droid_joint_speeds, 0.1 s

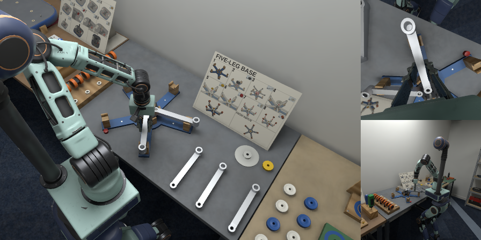R joints -91 47 -77 137 64 53 103, 318 147 103, -1 0 -100, -71 70 1, 23. Torso joints 331. Base. Camera -66 -431 1091, 43 41 -80, 73 -68 4

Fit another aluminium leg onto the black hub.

[0.06, 0.04, 0.14, 0.03, 0.13, -0.08, -0.08, 1.00, 0.000, 0.000, 0.000, 0.00]
